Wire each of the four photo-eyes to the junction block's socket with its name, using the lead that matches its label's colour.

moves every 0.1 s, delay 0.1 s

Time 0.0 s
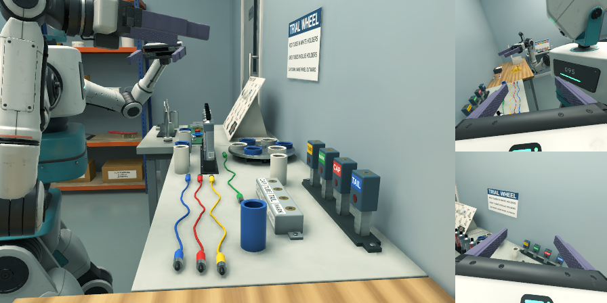C514 R481485424585513551551500414128e418550374 L440493526492522403401505509128e399535605

hold
R500497500 L500497500
R500490500e500490500 L500490500e500491500
R500482500e500482501 L500482500e500482500
R499477500e500477500 L499477500e500477500
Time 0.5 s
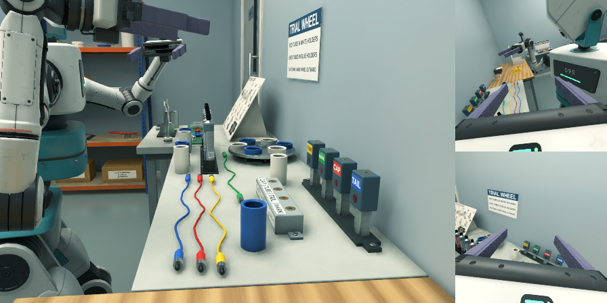C514 R482481424585513551551500414128e418547374 L440489526492522403401505509128e399533605

R500476500e501476498 L500476500e501477500
R500477500e501477498 L500478500e501478500
R500482500e499483501 L500483500e499482500
R500490500e498492504 L500490500e497488500
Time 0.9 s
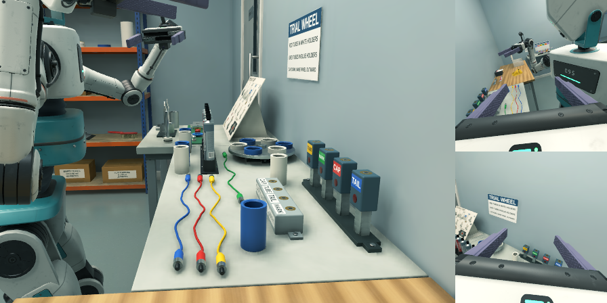C514 R481471424585513551551500414128e419537373 L440479526492522403401505509128e399523605

hold
hold
hold
hold
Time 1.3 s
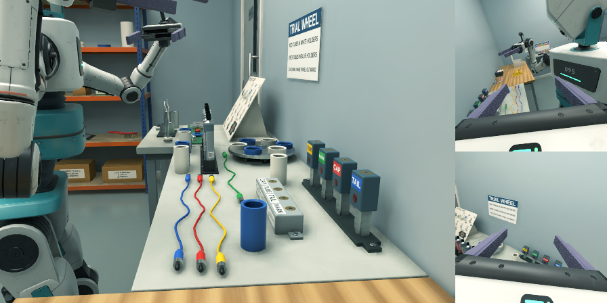C514 R481470424585513551551500414128e418535374 L440478526492522403401505509128e399520605

R500500500
L500500500 B500500505
B500500517
B500500533
B500500547
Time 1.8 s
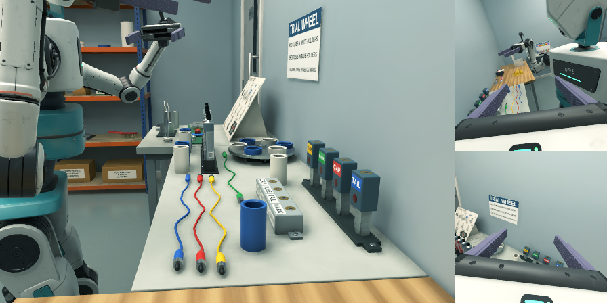C514 R484470428583513554554500416128e424535377 L439478528495522403400505506128e392520607

R500499502 L499500502 B500500558
B500500565
R500500501 B500500567
B500500564
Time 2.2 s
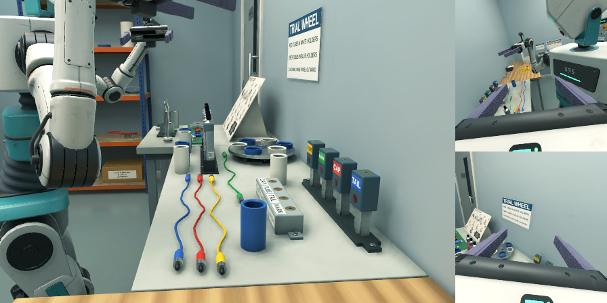C514 R493470452572513568569500428128e444535391 L430478542514522403401505487128e369520611

B500500556
B500500545
R500500499 L501500499 B500500531
R500500498 B500500515
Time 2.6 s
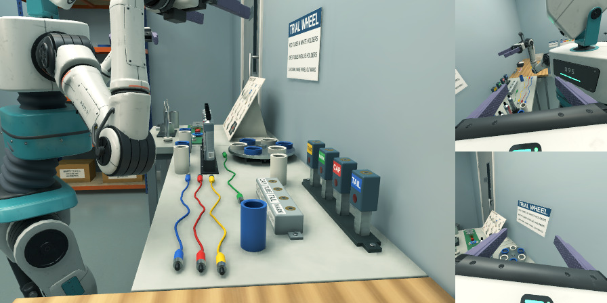C514 R497470473560513579580500440128e457535404 L420478552529522407404505471128e351520610

hold
hold
hold
L500500500
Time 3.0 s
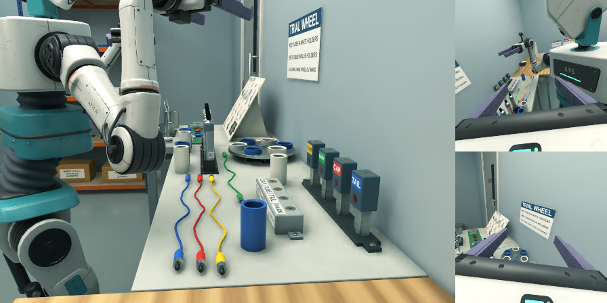C514 R497470474559513580580500441128e458535404 L419478553530522407405505470128e350520610

hold
hold
R501513497498500500460
R503527493494501501460
R504532491489501501460
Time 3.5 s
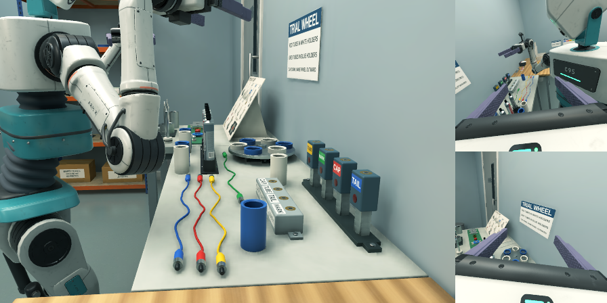C514 R497472474559513580580499441128e457537405 L419478553530522407405505470128e350520610

R503531492485501502500
R503529492483501503460
R503526493482501502460
R503525493481501502460
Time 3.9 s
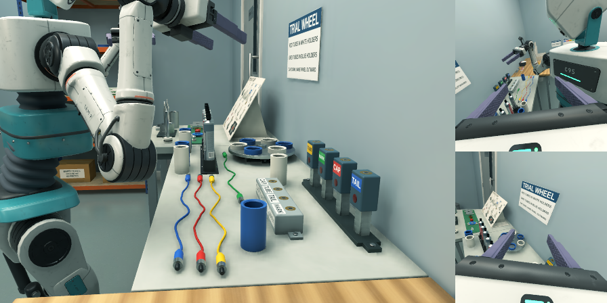C514 R499487470560534573580487441088e453537403 L419478553530522407405505470128e350520610

R503525493482500503460
R502525493482500504460e497482484
R502525493482499504474e495480482
R502524494483498503500e497481486
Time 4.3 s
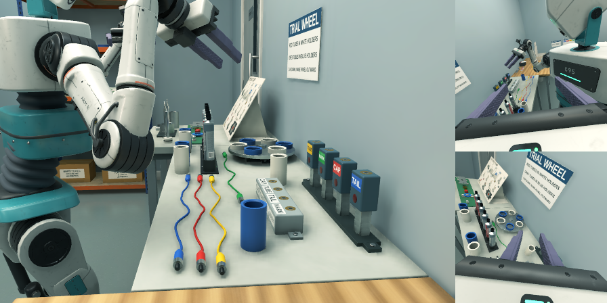C514 R500498467558555560581474447030e453529396 L419478553530522407405505470128e350520610

R503525494483498504500e498481487
R503525493483498504500e499478489
R502524493483498504500e502480492
R502524493483497505500e505481495
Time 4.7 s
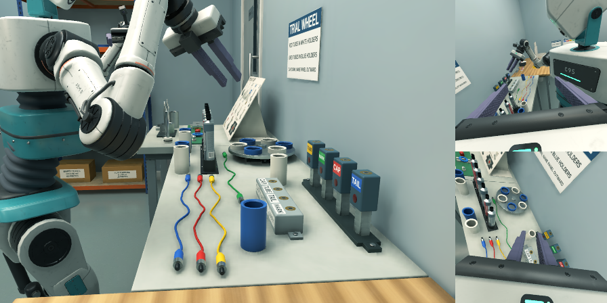C514 R501510464552572545584466457030e452521391 L419478553530522407405505470128e350520610

R502525493483497506500
R502525493484497506500
R503524493484496506500
R503524493484496506500
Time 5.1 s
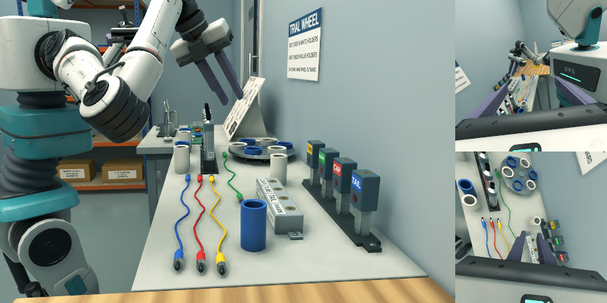C514 R502521461543586527589464471030e456513390 L419478553530522407405505470128e350520610

R502524493484496506500
R502524494485495507500
R502524493485495508500
R502524493485496508500
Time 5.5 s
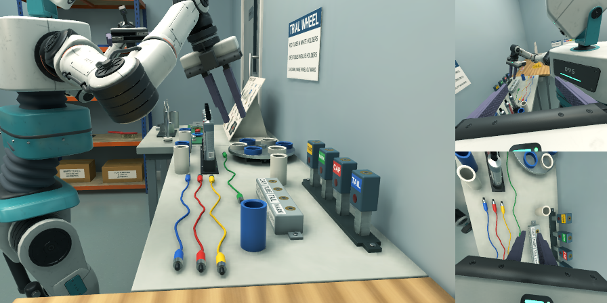C514 R503532458532594508594469486030e460505392 L419478553530522407405505470128e350520610

R502524494485495508500
R502524494486495509500
R502524493486495510500
R502524493487495510500
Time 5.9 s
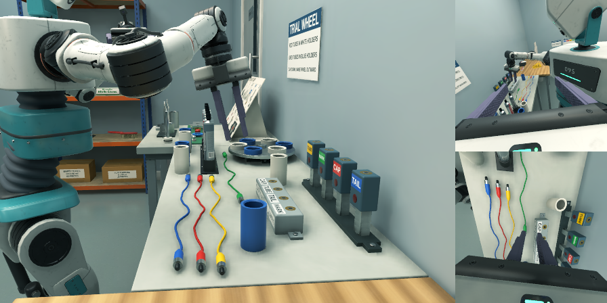C514 R504541455521597490598478498030e465498395 L419478553530522407405505470128e350520610

R502525494487495510500
R502531493488496510500
R503536492490496509500
R502532492494497505500e507489511
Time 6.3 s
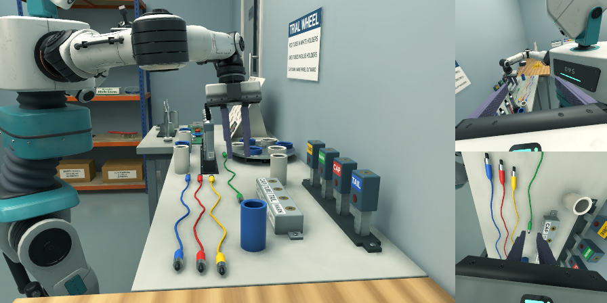C514 R505556452506595469600497508030e474487404 L419478553530522407405505470128e350520610

R501524495
R501512498
R500504499500500500500
hold
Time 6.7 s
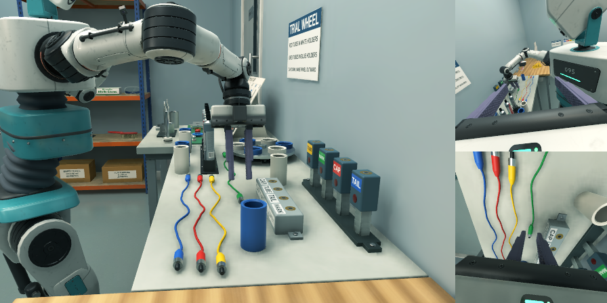C514 R506564450504594465599500510030e475486406 L419478553530522407405505470128e350520610

hold
hold
R500513496
R500526492
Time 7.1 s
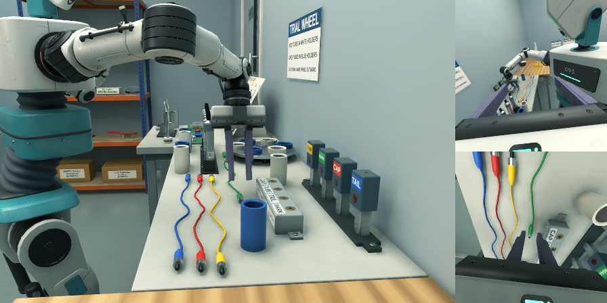C514 R506567449504594465599500510030e474486405 L419478553530522407405505470128e350520610

R500526492
R501519494e499501498
R500510496e499499499
R500503499
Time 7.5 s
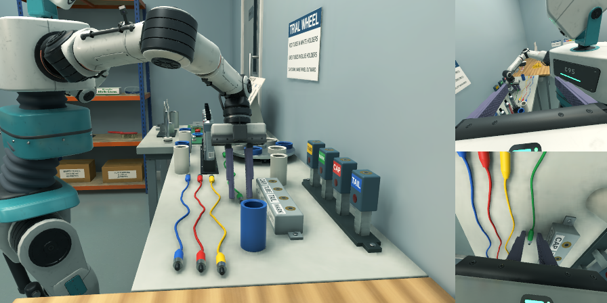C514 R506575446503594465599500510030e474487405 L419478553530522407405505470128e350520610

hold
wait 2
R500501500501500500470
hold
hold
